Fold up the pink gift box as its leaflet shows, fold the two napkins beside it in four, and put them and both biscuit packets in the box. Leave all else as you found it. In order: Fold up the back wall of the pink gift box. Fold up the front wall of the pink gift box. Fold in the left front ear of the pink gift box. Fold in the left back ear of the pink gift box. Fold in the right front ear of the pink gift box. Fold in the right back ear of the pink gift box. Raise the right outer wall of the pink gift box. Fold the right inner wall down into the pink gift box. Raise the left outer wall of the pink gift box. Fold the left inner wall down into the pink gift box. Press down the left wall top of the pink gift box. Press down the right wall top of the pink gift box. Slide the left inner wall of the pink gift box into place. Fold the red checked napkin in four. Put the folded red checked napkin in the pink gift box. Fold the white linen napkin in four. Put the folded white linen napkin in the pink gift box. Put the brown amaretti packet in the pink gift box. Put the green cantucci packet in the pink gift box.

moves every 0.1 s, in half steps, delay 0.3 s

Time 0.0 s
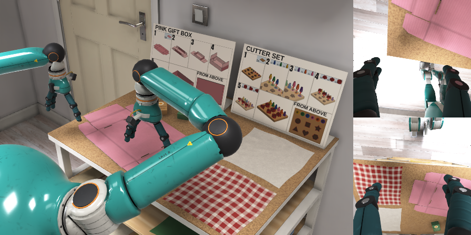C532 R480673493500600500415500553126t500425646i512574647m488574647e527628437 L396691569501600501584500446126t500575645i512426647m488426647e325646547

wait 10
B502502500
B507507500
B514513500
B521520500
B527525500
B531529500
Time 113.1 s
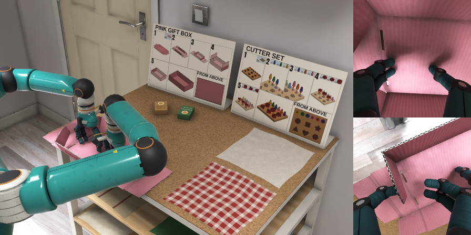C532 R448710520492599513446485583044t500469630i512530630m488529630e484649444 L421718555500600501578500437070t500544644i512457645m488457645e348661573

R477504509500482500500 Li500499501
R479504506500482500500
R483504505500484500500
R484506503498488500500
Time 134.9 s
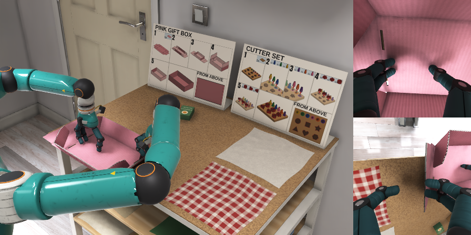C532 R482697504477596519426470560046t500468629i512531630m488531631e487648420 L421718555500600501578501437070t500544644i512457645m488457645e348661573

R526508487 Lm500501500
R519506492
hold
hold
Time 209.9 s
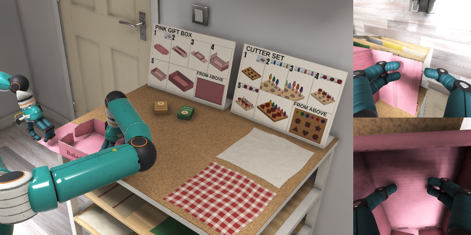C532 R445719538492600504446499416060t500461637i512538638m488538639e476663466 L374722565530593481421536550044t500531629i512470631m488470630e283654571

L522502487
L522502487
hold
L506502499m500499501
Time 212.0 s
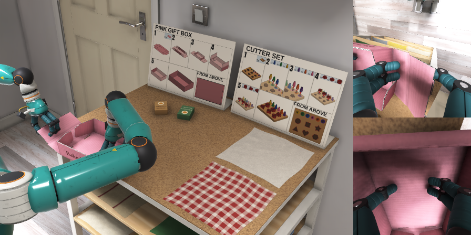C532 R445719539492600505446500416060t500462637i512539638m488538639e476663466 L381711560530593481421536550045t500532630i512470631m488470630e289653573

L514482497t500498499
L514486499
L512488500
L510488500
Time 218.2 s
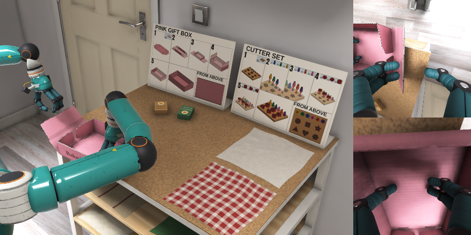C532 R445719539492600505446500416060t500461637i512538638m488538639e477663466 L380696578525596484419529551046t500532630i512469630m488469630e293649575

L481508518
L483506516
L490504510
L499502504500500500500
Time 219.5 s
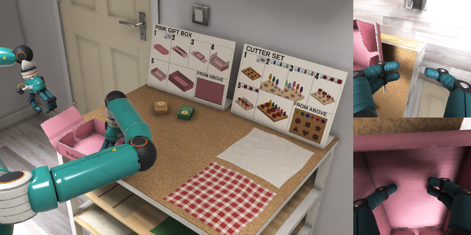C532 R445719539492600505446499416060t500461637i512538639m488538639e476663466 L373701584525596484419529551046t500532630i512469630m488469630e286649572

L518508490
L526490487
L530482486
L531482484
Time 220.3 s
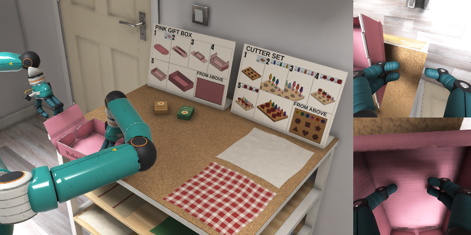C532 R445719539492600505446499416060t500461637i512538639m488538639e476663466 L381704579525596484419529551046t500532630i512469630m488469630e292652575

L546490473m500500501
L546494473
L542498475
L536502478
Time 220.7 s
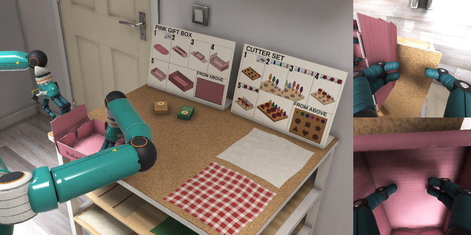C532 R445719539492600505446500416060t500461637i512538638m488538639e477663466 L390701573525596484420529552046t500532630i512469630m488469630e300651577

L531504482
Rt500499501 L528506486
L528510486m500499500
L526512487i500499501
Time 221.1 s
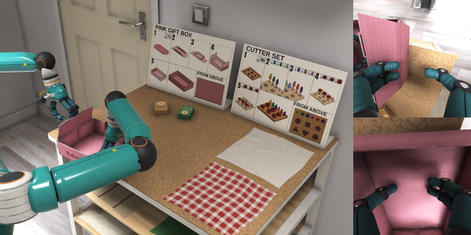C532 R445719539492600505446500416060t500462637i512538638m488538639e477663466 L398700567524596484420529552046t500532630i512469630m488469631e309652578

L524512487i500498501
L522514487m500498500
L518514490
L516514491m500498500
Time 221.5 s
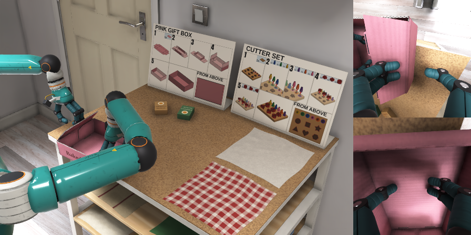C532 R445719539492600505446500416060t500461637i512538638m488538639e477663466 L403702564525596484420529552046t500532630i512470631m488470631e314653579

L515514491i500497501
L515516493m500497501
L513516495i500496501
L511518496m500497501
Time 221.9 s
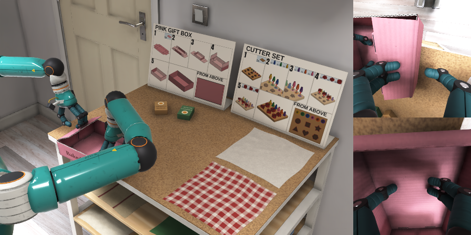C532 R445719539492600505446500416060t500461637i512538638m488538639e477663466 L407704562525595484420530552045t500532630i512470630m488470630e318654579

Ri500499503 L505514497
hold
Lm500498501
L500506502
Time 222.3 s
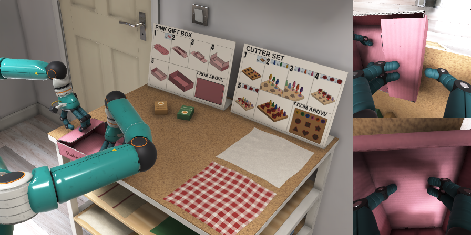C532 R445719539492600505446500416060t500461637i512538638m488538639e477663466 L409706561525595484420530552047t500532630i512468630m488468630e320656579

Rt500499500 Lt500498500i500501501m500502501
L504508499i500502500m500502500
L508512498t500495499i500506499m500506499
L506514499t500501499i500501500m500501500
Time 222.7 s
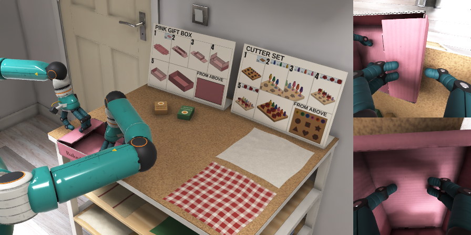C532 R445719539492600505446500416060t500461637i512538638m488538639e477663466 L409707560525595484420530552048t500532630i512468630m488468630e320656579

Ri500500503 L504516499t500502500m500499501
L502518502i500498501
L502518502m500497502
L500518502500500502500m500498502
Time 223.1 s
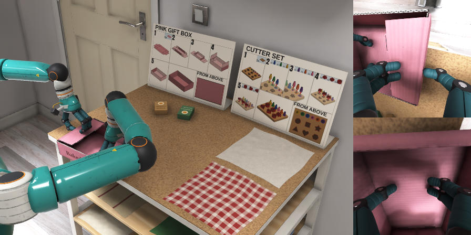C532 R445719538492600505446499416060t500461637i512538638m488538639e477663466 L410708560525595484420530552042t500530629i512471630m488471629e321657579

Rt500500501 L500518502501500504500i500499501m500498502
L498518502t500498500m500499501
L498518502503500505500i500501501m500501501
L496516503504500507500t500498500i500500501m500500501
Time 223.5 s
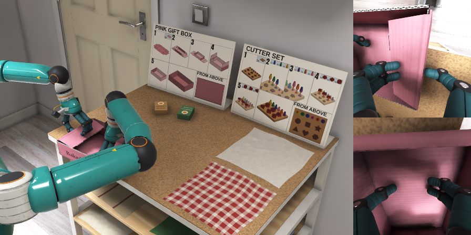C532 R445719538492600505446499416060t500461637i512538638m488538639e476663466 L411710560525596484420529552045t500532630i512470630m488470630e322658579

L496514503504500507500t500498500i500501500m500501500
L497516505504500509500t500496499i500503499m500503499
L497518505506500509500
Ri500501503 L495516505506500509500
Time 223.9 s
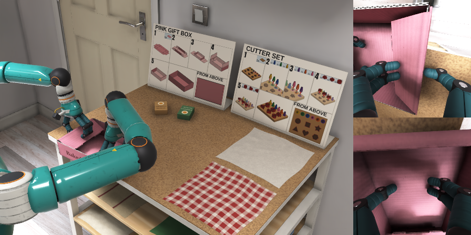C532 R445719538492600505446500416060t500461637i512538638m488538639e477663466 L410712560522597486419526552043t500530630i512470631m488470631e323658579

Rt500500501 L495514505506500511500
L495512505506500511500
L495512505506500511500
Rt500500501 L495512505506500511500
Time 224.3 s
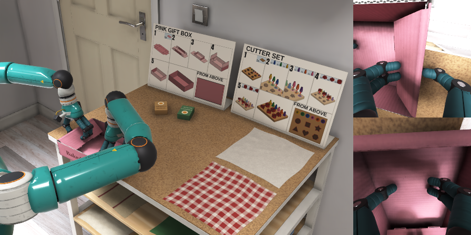C532 R445719538492600505446500416060t500461637i512538638m488538639e477663466 L410715560517598490418519553038t500527629i512471630m488472630e326658579

L495512507506500511500
L495512507504500509500t500499500i500502500m500502500
L495510505504500509500
L495508505505500507500
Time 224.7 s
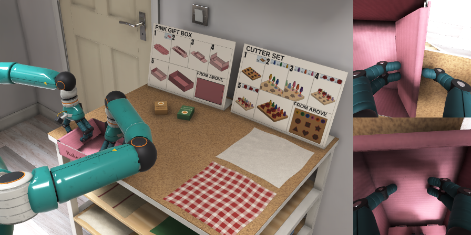C532 R445719539492600505446500416060t500461637i512538638m488538639e477663466 L409716561510599494417511554038t500526629i512472630m488472629e329657578

L495508505503500505500i500502500m500502500
Lt500499499
Li500502500m500502500
L499504504500500502500t500499500i500502500
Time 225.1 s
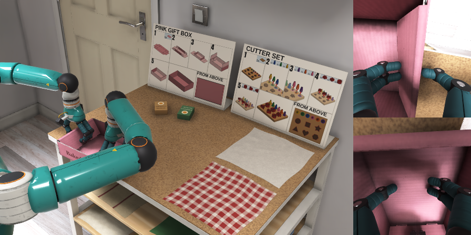C532 R445719539492600505446500416060t500461637i512538638m488538639e477663466 L408717561505600498416505554036t500526629i512472630m488472630e332657578

Lm500502500
Li500502500
Lt500499500m500502500
L499504504503500505500
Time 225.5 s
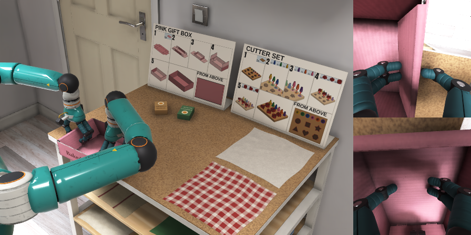C532 R445719539492600505446500416060t500461637i512538638m488538639e477663466 L408717561504600498416504554035t500525628i512473630m488473630e332657578

L497502505505500507500i500502500m500502500
L497502505503500505500i500502500m500502500
L495502505
Lm500503500
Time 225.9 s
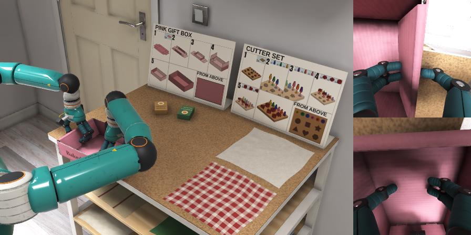C532 R445719539492600505446500416060t500461637i512538638m488538639e477663466 L408717561502600499416502554033t500524628i512474630m488474630e333657578

Lt500499500i500503499
hold
hold
hold
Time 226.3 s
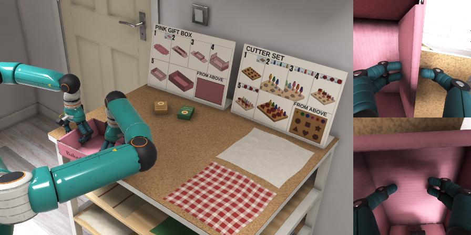C532 R445719539492600505446500416060t500461637i512538638m488538639e477663466 L407717562500600500416500554033t500524628i512473630m488473630e334657577

Rt500499500
hold
hold
Ri500500503
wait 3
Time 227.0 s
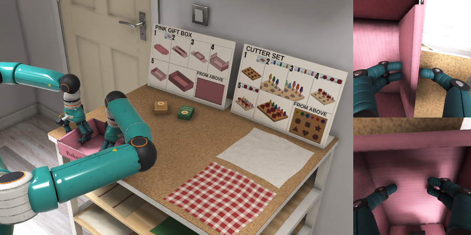C532 R445719539492600505446499416060t500461637i512538638m488538639e476663466 L407717562500600500416500554032t500523628i512474630m488474630e334657577

Rt500500501
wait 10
Lm500503499
hold
hold
Li500503500
Lt500499500
hold
hold
hold
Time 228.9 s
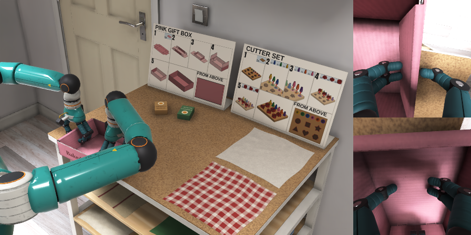C532 R445719539492600505446500416060t500461637i512538638m488538639e477663466 L407717562500600500416500554031t500523628i512475630m488474630e334657577

Lm500503499
hold
Li500503499
Lt500499500
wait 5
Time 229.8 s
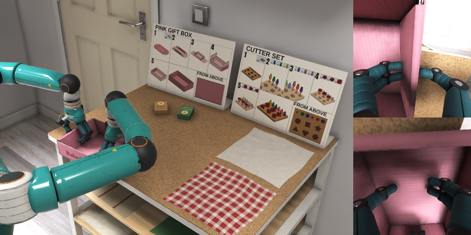C532 R445719539492600505446500416060t500461637i512538638m488538639e477663466 L407717562500600500416500554029t500521629i512476630m488475630e334657577

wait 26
Lm500503500
hold
L501500504
Li500503499
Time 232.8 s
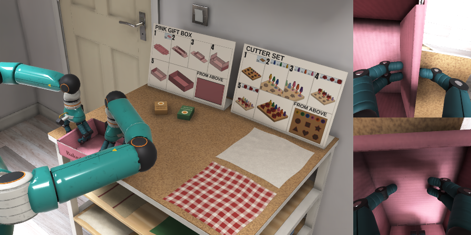C532 R445719539492600505446500416060t500461637i512538638m488538639e477663466 L407717562500600500416500554028t500521628i512476630m488476630e334657577

Lt500499499m500503499
hold
Lt500498499i500504499m500504499
hold
Lt500498500i500504499m500505499
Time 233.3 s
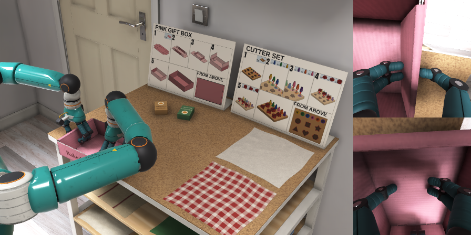C532 R445719539492600505446500416060t500461637i512538638m488538639e477663466 L407717562500600500416500554027t500520628i512477630m488477630e334657577

Lt500497500i500505499
L499500504t500497499m500505498
Lt500497499i500506498m500506498
Lt500497499i500506498m500506498
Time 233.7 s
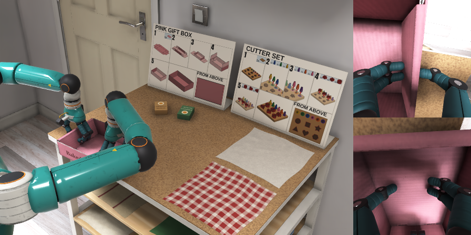C532 R445719539492600505446500416060t500461637i512538638m488538639e477663466 L407717562500600500416500554024t500518628i512478630m488478630e334657577

Lt500496499i500507498m500507498
Li500507497m500507497
Lt500495498i500508497m500508497
Li500509497m500509497
Lt500494497i500509496m500509496
Li500510496m500510496
L497500505t500493497
L495498507t500493496m500511495
